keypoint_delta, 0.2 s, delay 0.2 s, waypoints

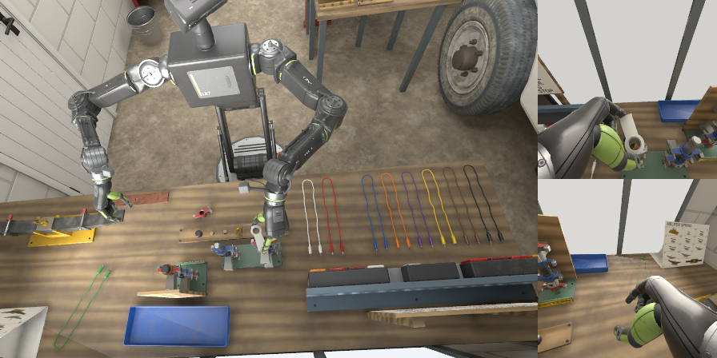R -643 959 319, 37 90 -24, -53 -1 -85, 27, tips 15 17 124, 15 76 125, 6 44 74, -10 40 66, -21 39 60. L -120 866 196, -49 85 -18, -36 0 93, 49, tips 15 -5 125, 15 -93 127, 6 -45 62, -10 -42 56, -22 -42 51. Base. Camera 1167, -10 91 41, 99 11 0

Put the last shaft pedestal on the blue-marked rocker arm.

R500500500502501504498501497t500500500i501500500m500500501r500500499l501500500 L414510466511501519473500542t501479499i500513502m500501501r500501500l500500500 B500499500
